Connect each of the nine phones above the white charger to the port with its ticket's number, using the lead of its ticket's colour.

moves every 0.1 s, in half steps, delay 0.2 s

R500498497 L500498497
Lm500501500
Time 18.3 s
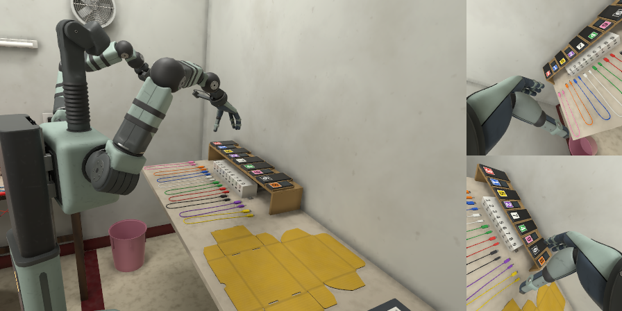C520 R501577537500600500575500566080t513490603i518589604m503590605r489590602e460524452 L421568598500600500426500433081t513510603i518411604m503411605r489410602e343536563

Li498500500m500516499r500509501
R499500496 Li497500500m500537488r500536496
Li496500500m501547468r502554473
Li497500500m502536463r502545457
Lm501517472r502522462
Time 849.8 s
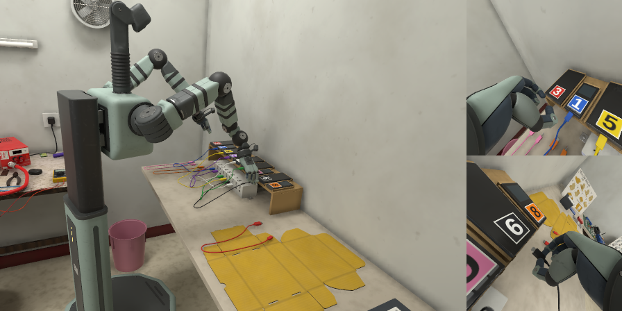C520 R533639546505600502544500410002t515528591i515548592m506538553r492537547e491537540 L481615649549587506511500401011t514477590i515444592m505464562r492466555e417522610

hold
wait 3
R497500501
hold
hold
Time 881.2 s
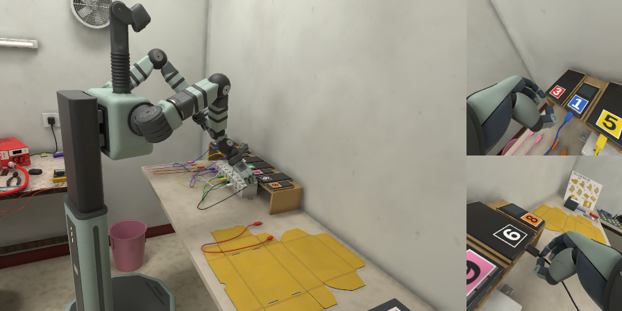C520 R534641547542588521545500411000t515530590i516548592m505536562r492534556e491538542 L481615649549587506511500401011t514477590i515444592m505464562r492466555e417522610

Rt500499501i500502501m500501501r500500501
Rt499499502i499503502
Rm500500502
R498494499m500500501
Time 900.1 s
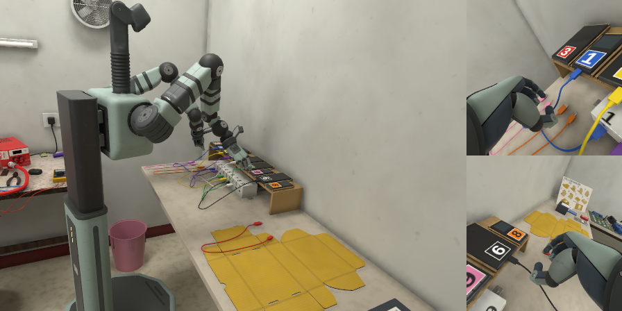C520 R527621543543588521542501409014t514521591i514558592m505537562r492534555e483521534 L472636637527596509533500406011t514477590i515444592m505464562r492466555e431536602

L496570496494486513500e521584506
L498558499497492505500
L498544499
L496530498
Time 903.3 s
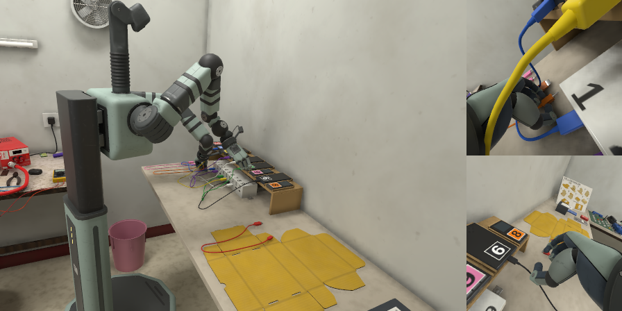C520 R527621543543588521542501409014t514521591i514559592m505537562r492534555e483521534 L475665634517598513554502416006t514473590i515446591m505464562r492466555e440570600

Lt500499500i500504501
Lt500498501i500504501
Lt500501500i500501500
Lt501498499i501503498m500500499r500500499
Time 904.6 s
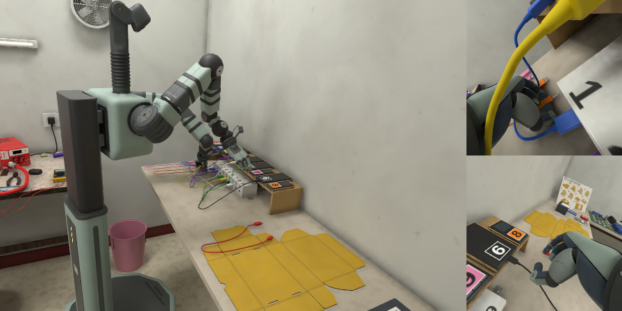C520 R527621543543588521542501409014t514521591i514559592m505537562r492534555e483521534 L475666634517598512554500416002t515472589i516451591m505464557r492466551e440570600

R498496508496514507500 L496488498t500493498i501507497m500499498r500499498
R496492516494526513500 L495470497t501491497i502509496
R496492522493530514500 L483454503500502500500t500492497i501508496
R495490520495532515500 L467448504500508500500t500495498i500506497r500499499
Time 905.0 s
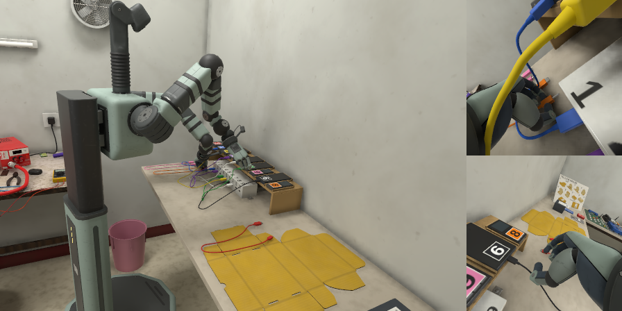C520 R527621544541590516536500407014t514521591i514559592m505537562r492534555e483521534 L475664634517598511554500416002t515472590i515451592m505463554r492466549e440569601

R495490520497532514500 L453458504500518500500t500496499
R496492518497530514500 L446474505500528500500t501495498i501506497
R496492518499530515500 L443484507500534500500t501493497i501507496
R496492518499530515500 L441488506500534500500t501492497i502508496
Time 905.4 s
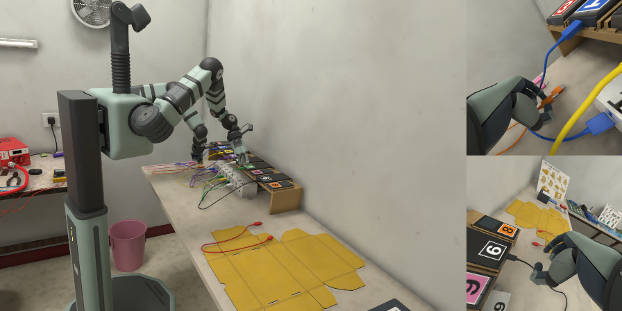C520 R526619549532595504513500401014t514521591i514559592m505537562r492534555e483524538 L468655635518598510545501411002t514472590i515452592m505462553r492464547e437557606

R498492517501532516500 L442490505500534500500t501491496i502509495
R496492516501532516500e494530530 L442490505497534501500t501490496i502510495
R496492516502530514500e491532531 L442492505497534501500t501490495i501510494
R496492516503528513500e495534529 L442492505500534500500t501491496i501509495m500500499r500499499
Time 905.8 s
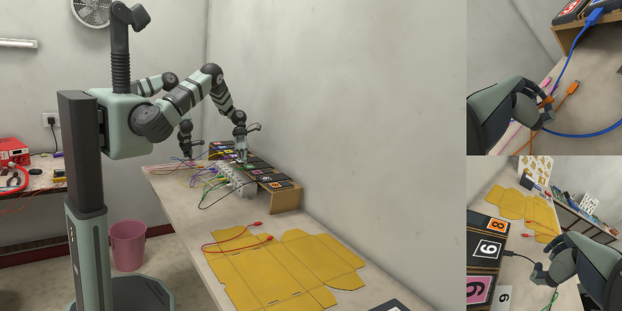C520 R525618553520598498489500401014t514521591i514559592m505537562r492534555e483530543 L456653636520598505520500402002t515472590i516452592m505462553r492464547e430547614

R497496510503518508500 L441492506500534500500t501490495i502511494
L442492505500534500500
L442490505500534500500t501492497i502508496
L440492504500536500500t500495498i501506497
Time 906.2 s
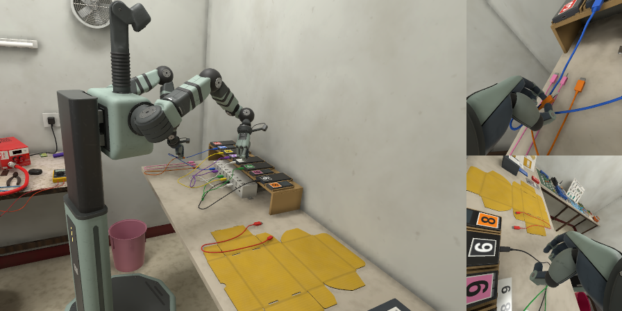C520 R525617556512599497473500404014t514521591i514559592m505537562r492534555e482535548 L443651637520598499494500400002t515472590i515452592m505462552r492464546e422541621

L442492505500534500500t500494498
L441492506498532499500t501492497i501508496
L444492505498534499500t501491496i502509495e359494559
L444494505500534500500t501490495i502510494e369498540
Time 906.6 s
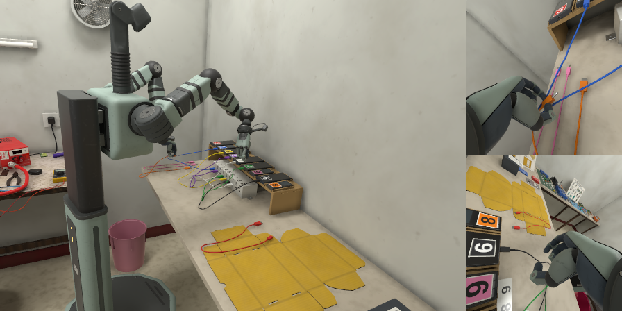C520 R525617556512599497473500404014t514521591i514559592m505537562r492534555e482535548 L433650638519598494471500404002t515472591i516452592m505462552r492463546e406537632

L445492506500534500500t501490495i501511494e368506528
L446490505500534500500
L451490505500532500500
L458492504500528500500
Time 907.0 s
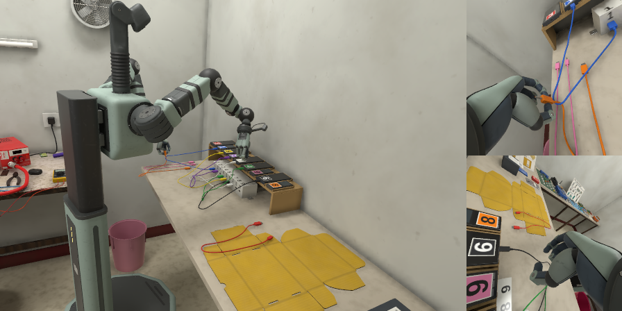C520 R524617556512599496473500404014t514521591i514559592m505537562r492534555e482535548 L420648639517598489449499414001t515471590i519452593m505462552r492463546e376537642

R500500496 L477496502501518498500t502492496i495507495
L492498498t502495498i494505497
Lr500500501
Lt501496498m500500501
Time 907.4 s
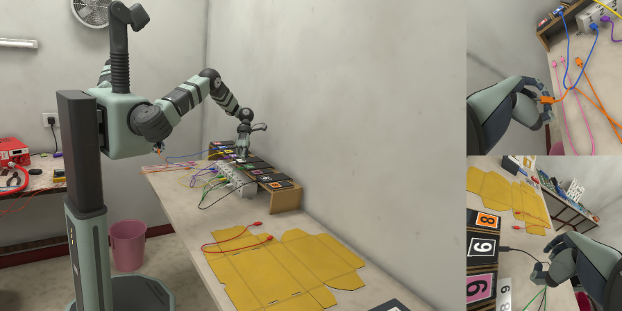C520 R524617556512599497473500404014t514521591i514559592m505537562r492534555e482535548 L411647640515598486433500426001t514471591i519452593m505462552r492463546e357538642

hold
hold
hold
R498498495
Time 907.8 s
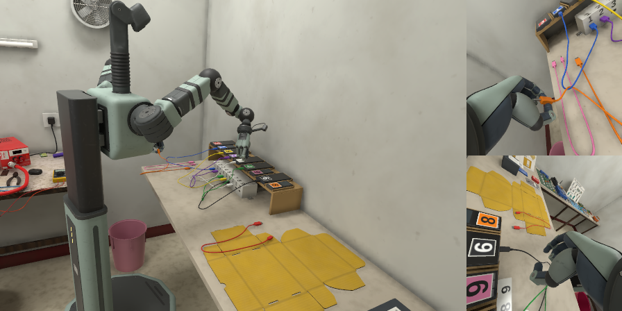C520 R524617556512599496473500404014t514521591i514559592m505537562r492534555e482535548 L412647640515598486433500426002t515472591i515452592m505462553r492463547e357538642

L500500496t499495498r500501500
R500500496
R500500496 L499498497
hold
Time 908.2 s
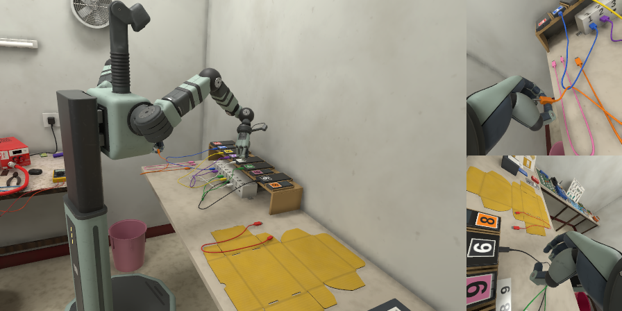C520 R524617555512599496473500404014t514521591i514559592m505537562r492534555e482535547 L412647640515598486433500426002t514472591i515452592m505462553r492464547e357538642

hold
L502498496 B500500501
L504498497500502500500 B500500502
L504498497 B500500503
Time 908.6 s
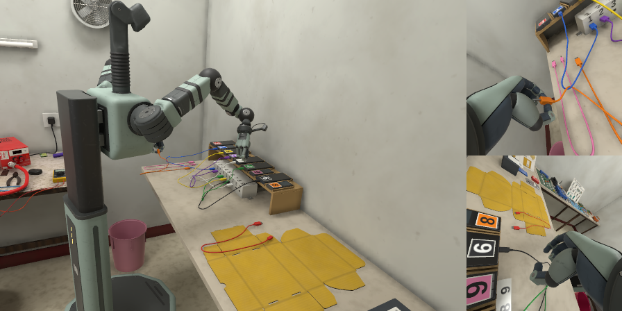C520 R524617555512599496473500404014t514521591i514559592m505537562r492534555e482535547 L412647640515598486433500426002t513472591i515452592m505462553r492464547e357538642

L506498496500502500500 B500500504
L507498495500502500500 B500500506
L509500496500502500500 B500500507
L512500495500504500500 B500500508
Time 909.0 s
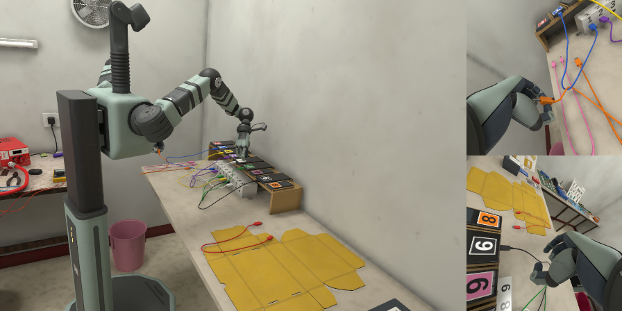C520 R524617557512599497474500403014t514521591i514559592m505537562r492534555e482535548 L412647640515598486433500426002t513472591i515452592m505462553r492464547e357538642

L513498493 B500500509
L514498494502504501500 B500500510
L516498495502506501500 B500500511
L519498494500506500500 B500500512
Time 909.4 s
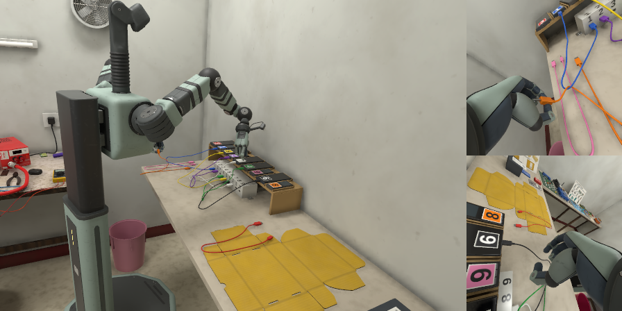C520 R523617560512599497476500403014t514521591i514559592m505537562r492534555e481535550 L412647640515598486433500426002t513472591i515452592m505462553r492464547e357538641

L520498493500504500500 B500500513
L522498494500504500500 B500500513
L522498494500506500500 B500500514
L523498493500508500500 B500500516
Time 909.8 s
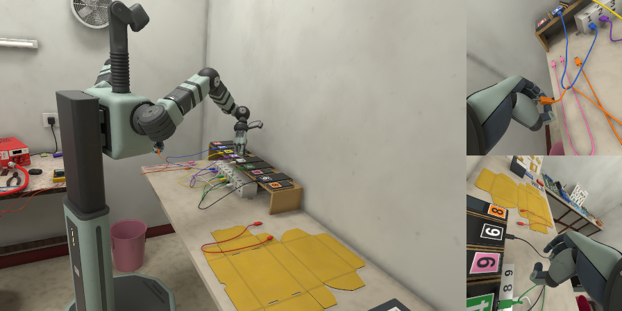C520 R522617565512599497480500402014t514521591i514559592m505537562r492534555e480535554 L412647640515598486433500426002t513472591i515452592m505462553r492464547e357538641

L526498492500506500500 B500500517
L527498491500506500500 B500500518
L529498493500508500500 B500500518
L530500491500508500500 B500500519
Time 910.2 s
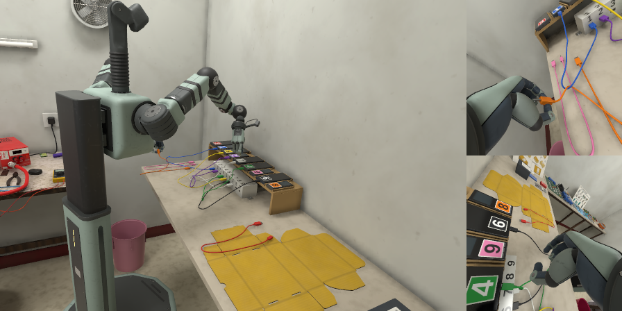C520 R520617571513599498485500401014t514521591i514559592m505537562r492534555e479535558 L412647640515598486433500426002t513472591i515452592m505462553r492464547e357537640

L530498492500508500500 B500501520
L530498492500508500500 B500501520
L533498492501508498500 B500500521
L534498491501508498500 B500500522
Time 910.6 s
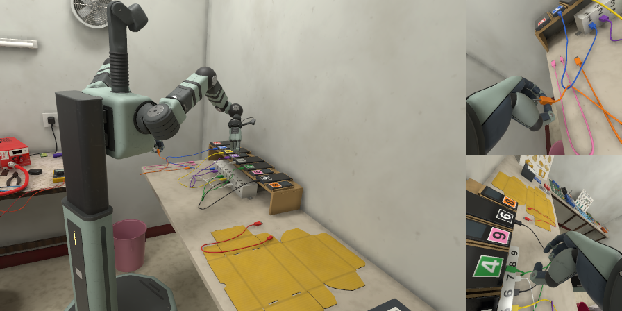C520 R517617579513599499491500400014t514521591i514559592m505537562r492534555e477535563 L411647640515598486433499426002t513472591i515452592m505462553r492464547e357537638

L536498490500510500500 B500500522
L536500491500510500500 B499500522
L535498490500508500500 B499500523
L535498491500508500500 B500500524
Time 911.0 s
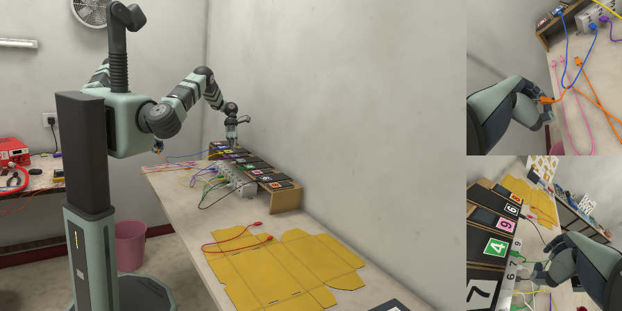C520 R513617586513599500497500400014t514521591i514559592m505537562r492534555e474535568 L411647640515598486433500426002t513472591i515452592m505462553r492464547e356537636

L538498491501510501500 B500500524
L538500492501510501500 B500500524
L538498490500510500500 B500500524
L537498489500510500500 B500500524
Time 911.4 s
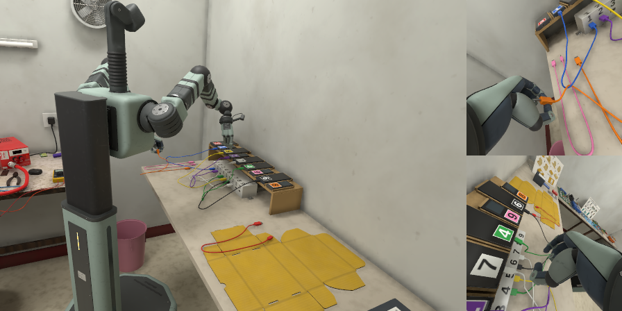C520 R507617596513599501505500400014t514521591i514559592m505537562r492534555e470535574 L411647640515598486433500426002t513472591i515452592m505462553r492464547e356537633

L538498491500510500500 B500500525
L539498492500510500500 B500500525
L539498490500510500500 B500500525
L539498491500510500500 B500500524
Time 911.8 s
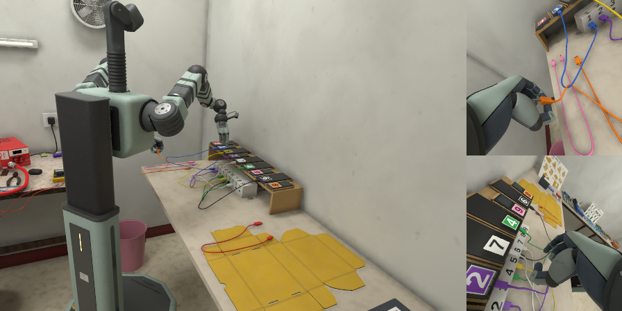C520 R502617604513599502512500401014t514521591i514559592m505537562r492534555e466535580 L411647640515598486433499426002t513472591i515452592m505462553r492464547e355537630

L538500490500510500500 B500500524
L538498491502508499500 B500500524
L537498492502508499500 B500500524
L536498491500510500500 B500500524
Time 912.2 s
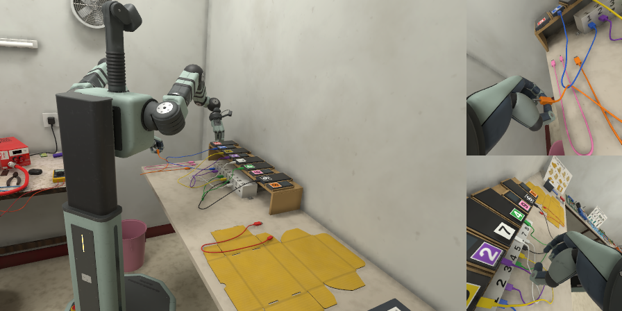C520 R496617612512599502520500402014t514521591i514559592m505537562r492534555e462535585 L411647640515598486433499426002t513472591i515452592m505462553r492464547e354537627

L536500489500510500500 B500501524
L538498492500510500500 B500501524
L535498492500508500500 B500500523
L533498492500508500500 B500500522
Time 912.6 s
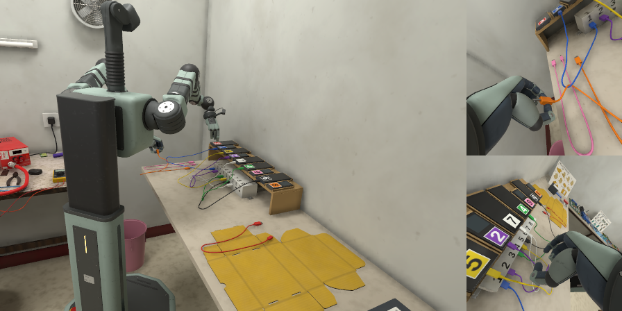C520 R489617620512599503527500404014t514521591i514559592m505537562r492534555e457535590 L411647640515598486433500426002t513472591i515452592m505462553r492464547e353538624

L534498491500508500500 B500500521
L533500493500508500500 B500500521
L532500492500508500500e517512502 B500500521
L530498493502508499500 B500500520
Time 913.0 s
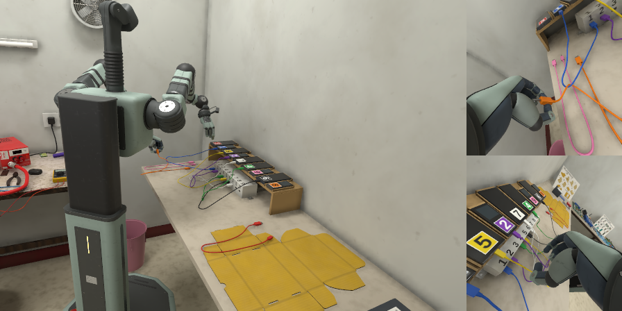C520 R482617626512599504534500406014t514521591i514559592m505537562r492534555e452535594 L411647640515598486433500425002t513472591i515452592m505462553r492464547e352539621

L529498492500508500500 B500500519
L528498493500508500500 B500500518
L528498494500508500500 B500500518
L527498492500506500500 B500500517
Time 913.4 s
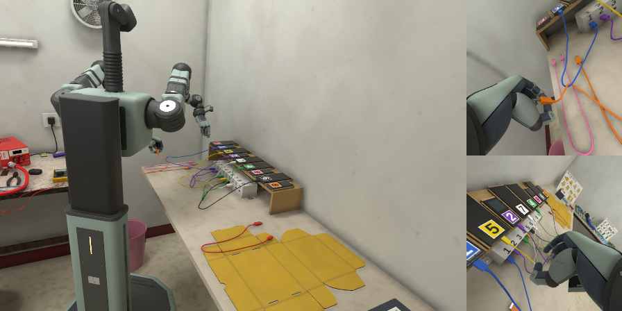C520 R475617631512599505539500408014t514521591i514559592m505537562r492534555e448535598 L410647640515598486433500425002t513472591i515452592m505462553r492464547e350540619

L524500494500506500500 B500500516
L522500495500506500500 B500500515
L522498495502506499500 B500500514
L521498494 B500500513
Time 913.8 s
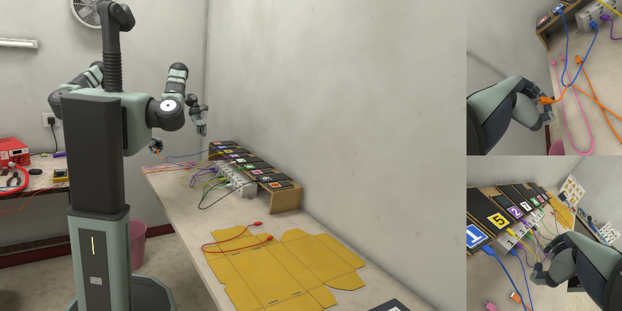C520 R470617635511599506544500410014t514521591i514559592m505537562r492534555e444535601 L410647640515598486433499425002t513472591i515452592m505462553r492464547e349541616

L519498493500504500500 B499500512
L516498496500506500500 B499500511
L515498495 B500500510
L513498495500504500500 B501500509
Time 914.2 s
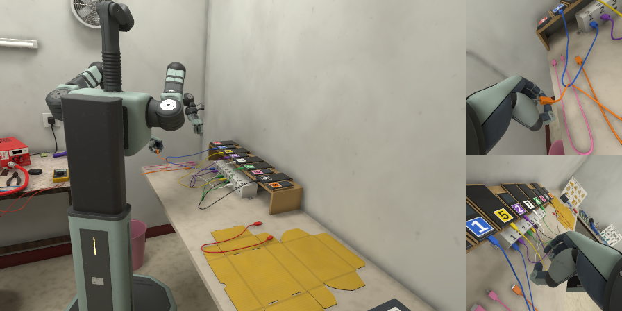C520 R466617638511599506547500412014t514521591i514559592m505537562r492534555e441535603 L410647640515598486434500425002t513472591i515452592m505462553r492464547e349542614

L512500498 B500500508
L510500499500502500500 B500500507
L509498495500502500500 B500500506
L506496494 B500500505
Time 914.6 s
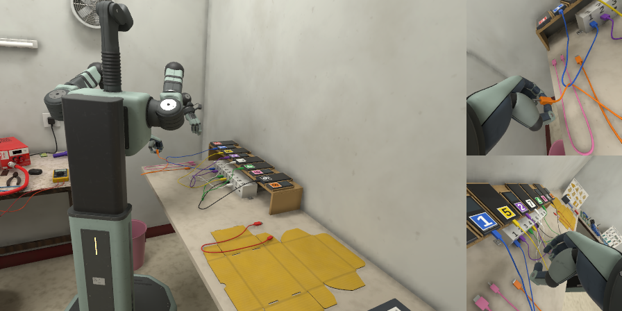C520 R462617640511599506550500413014t514521591i514559592m505537562r492534555e438535604 L410647641515598486434500425002t513472591i515452592m505462553r492464547e348542613

L503498497500502500500 B500500504
L501498497
L501500497
hold
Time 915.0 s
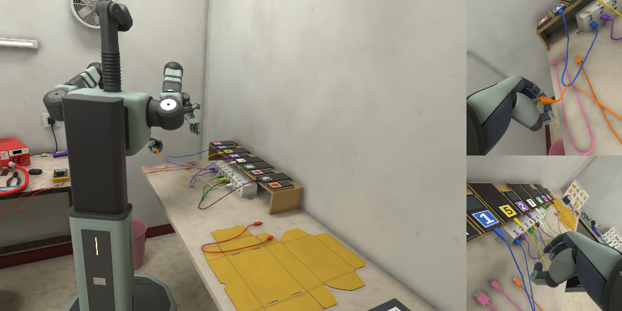C520 R461617641511599507551500414014t514521591i514559592m505537562r492534555e437535605 L410647640515598486434500425002t513472591i515452592m505462553r492464547e348543612

hold
hold
R497514490500502500500t500502500i500498500
R493530485500506500500t500505500i501495500
R491550478500510500500
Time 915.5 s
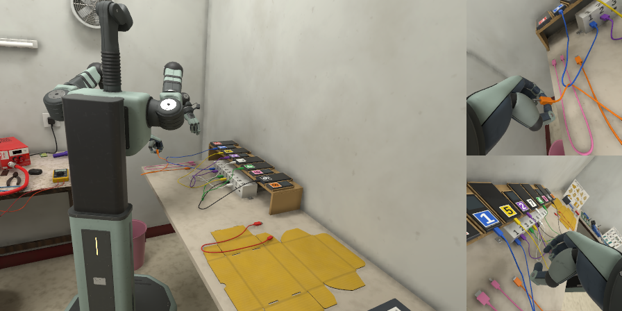C520 R461617641511599506551500414014t514521591i514559592m505537562r492534555e437535605 L410647640515598486434500425002t513472591i515452592m505462553r492464547e348543612

R491564471500512500500i501495500
R490578468500514500500t500502500i500496500
R487588466500516500500
R488594474500516500500t500502500
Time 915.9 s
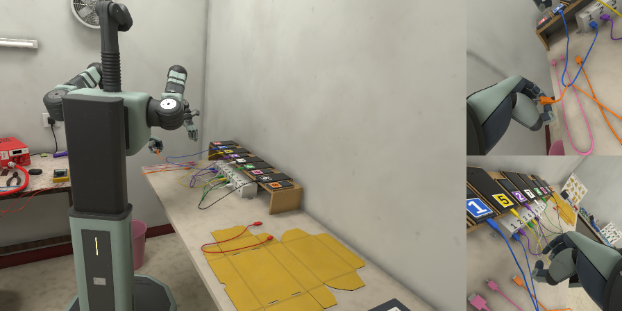C520 R459627637511599506545500411007t514525591i515554592m505537562r492534555e442539607 L410647640515598486434500425002t513472591i515452592m505462553r492464547e348543612

R487594485501512502500t500497500i500504500
R487588491t499494500i499507500
R482576495502502499500
R470550497t500496500
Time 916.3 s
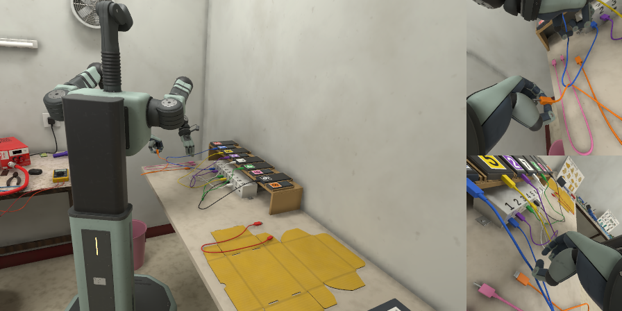C520 R457645632512599504536500407005t514527591i515551592m505537562r492534555e448553612 L410647640515598486434500425002t513472591i515452592m505462553r492464547e348543612

R458526498
R462512499
R473506500
R485502498t499499500
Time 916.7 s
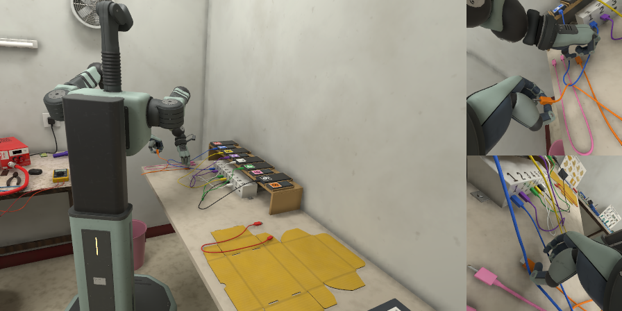C520 R451660632512599504534500406014t515521591i514558592m505537562r492534555e444563614 L410647640515598486434500425002t513472591i515452592m505462553r492464547e348543612

hold
hold
hold
Rt499500500
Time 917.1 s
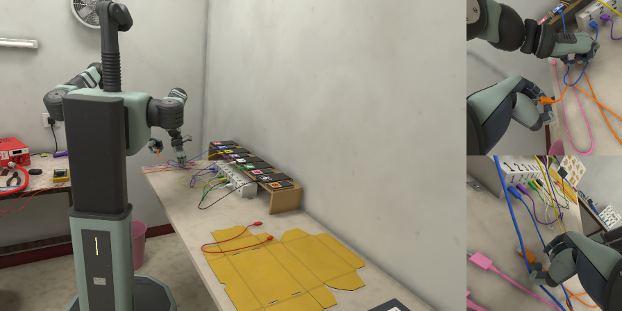C520 R447661632512599504534500406015t515520591i514558592m505537562r492534555e441565614 L410647640515598486434500425002t513472591i515452592m505462553r492464547e348543612

R499498498
hold
Rt499500500
R499498498
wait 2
R505506503500498500500
R509514508500496500500t499500500
R508516506500496500500
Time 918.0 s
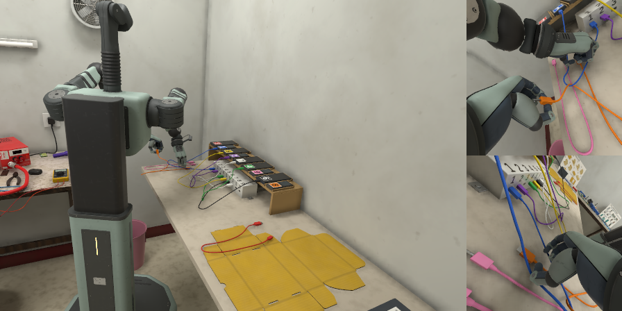C520 R447661633512599505534500406014t514520590i514558592m505537562r492534555e441564614 L410647640515598486434500425002t513472591i515452592m505462553r492464547e348543612

R504516501
R502514499
R501510497
R499506496
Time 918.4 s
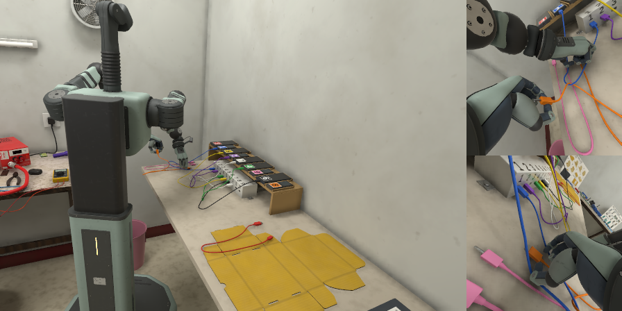C520 R449664634511599505536500407014t514521590i514558592m505537562r492534555e440568614 L410647640515598486434500425002t513472591i515452592m505462553r492464547e348543612

R499504496
hold
hold
Rt500501500i500498500
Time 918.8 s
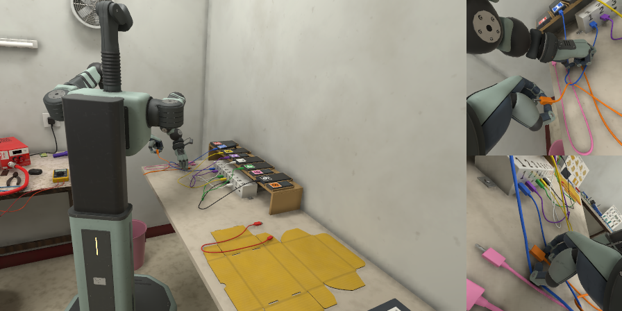C520 R449666634511599505536500407014t514521590i514558592m505537562r492534555e439570614 L410647640515598486434500425002t513472591i515452592m505462553r492464547e348543612

Rt501505500i501495500
hold
Ri500495500
Ri500495500
Rt499501500i500495500
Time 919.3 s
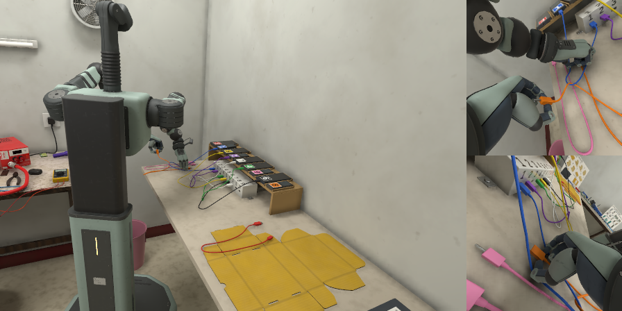C520 R449666634511599505536500407008t515525590i515555592m505537562r492534555e439570614 L410647640515598486434500425002t513472591i515452592m505462553r492464547e348543612

Rt499501500i500495500
Rt499499500i500498499
Rt500503499i501495498m500500498r500500498
Rt500504498i501494497m500500497
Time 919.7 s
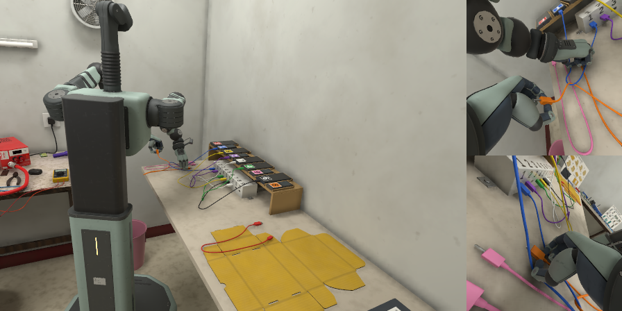C520 R449666634512599505536500407006t515526590i515552592m505537562r492534555e439570614 L410647640515598486434500425002t513472591i515452592m505462553r492464547e348543612

Rr500500497
Rm500500497
Rr500500498
Rt500504499m500500497r500500498
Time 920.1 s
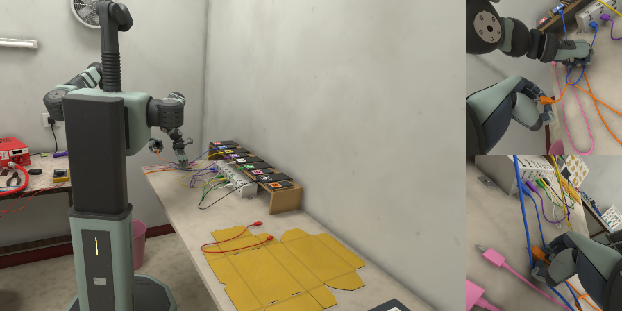C520 R449666634511599505536500407005t515526590i515551591m505537559r492534553e439570614 L410647640515598486434500425002t513472591i515452592m505462553r492464547e348543612

Rr500500498
hold
Rm500500498r500500498
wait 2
R497486499t500507497i501492496m500501498r500501499 L499484498t500494497i502507496
R499468498t501510496i502489495 L499464498
R501448496t501511495i502489494r500501499 L497442499i501507496
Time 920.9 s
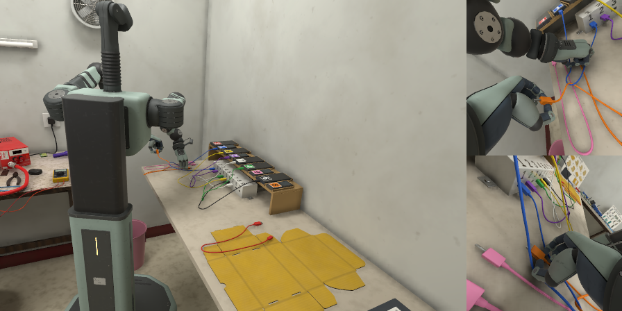C520 R449666634511599505536500407005t515526590i515551591m505537555r492534549e439570614 L410647640515598486434500425002t513472591i515452592m505462553r492464547e348543612

R502430493t501508497i502492496r500501499 L497426499r500499500
R505414490t500505498i501494497 L500410500
R508404485r500501499 L499400504
R512402484 L500396506
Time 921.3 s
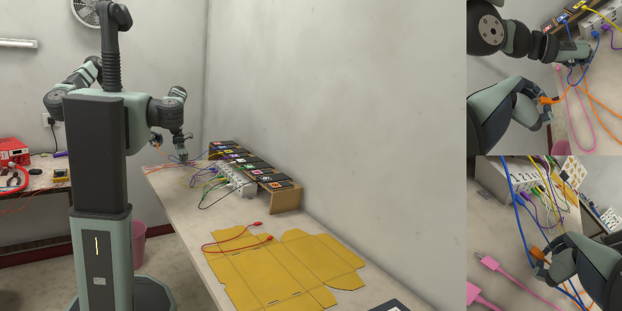C520 R449656635511599505536501407005t515526590i515551592m505538553r492535548e441560613 L410636641515598486434500425002t512472590i515452592m505462553r492464547e346534608

R512402484e500416473 L498396507
R511402482e492416467 L498398507
R512400479 L498402507
R513400481 L500414506
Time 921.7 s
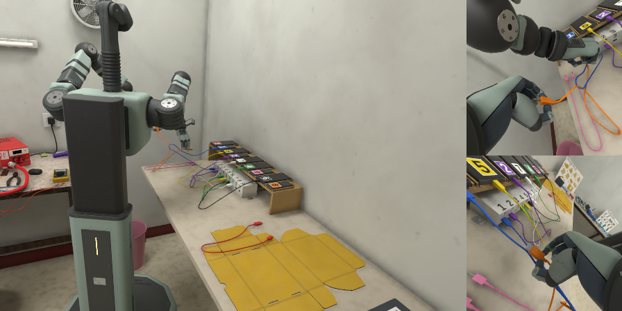C520 R452634632511599505536501407005t515526590i515551592m505538553r492536547e445542609 L410613642515598486434500425002t512472590i515452592m505462553r492463547e342520599

R514402483e474436456 L500428506
R514406483e465442454 L499446504
R512412484e466452458 L498460501
R510422484 L500478500
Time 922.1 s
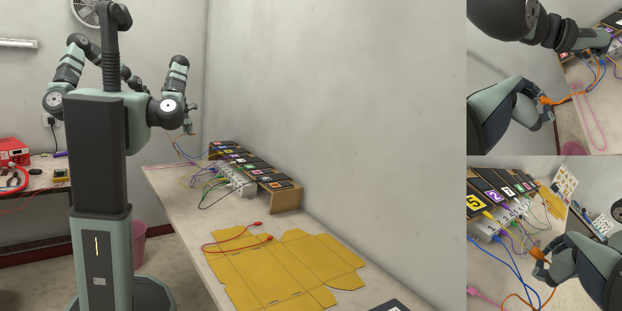C520 R455613628511599505536501407005t515526590i515551592m505538553r492536547e444525599 L410594644516598486434500425002t512472590i515452592m505462553r492463547e339512591

R509436487
R507452489 L499500498
R504464492
R503480495
